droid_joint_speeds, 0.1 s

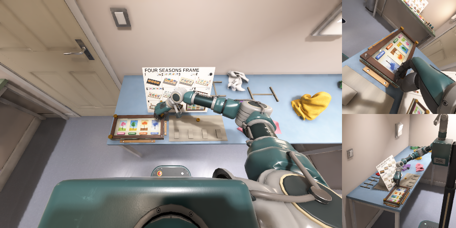R joints 54 28 -86 87 86 -49 -48, 440 54 831, -2 -1 -100, -12 99 -1, 0, tips 17 48 119, 23 58 123, 8 62 124, -10 41 57, -22 41 52. Torso joints 793. Base. Head 0 62. Camera 112 -4 1495, 47 0 -88, 0 -100 0

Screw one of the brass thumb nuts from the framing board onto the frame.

[-0.30, 0.17, 0.15, 0.50, -1.57, 0.25, 2.22, 0.83, 0.000, 0.000, 0.000, 0.000, 0.000, 0.000, 0.000, 0.000, 0.000, 0.000, -0.004, 0.026, 0.000, -0.004, 0.022, 0.002, 0.000, 0.000, 0.00, 0.00, 0.00]
